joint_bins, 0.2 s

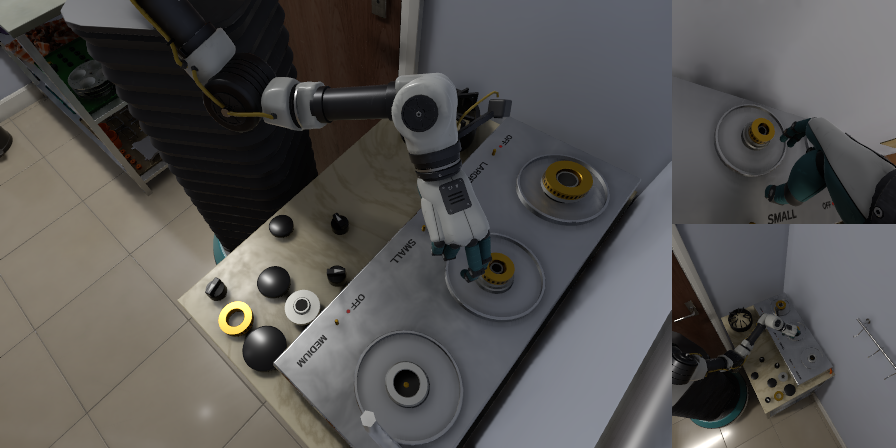R joints 27 9 75 -23 -78 54, 555 -385 133, 2 -2 -100, 55 -83 3, 68, tips 15 6 125, 24 89 126, 6 88 125, -10 41 61, -22 40 55. Torso joints 449. Base. Camera 493 -700 683, -20 50 -84, 97 22 -9

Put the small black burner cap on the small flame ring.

94 131 174 135 118 118 181 128 128 128 128 128 128 128 128 128 128 128 128 128 129 130 128 128 128 128
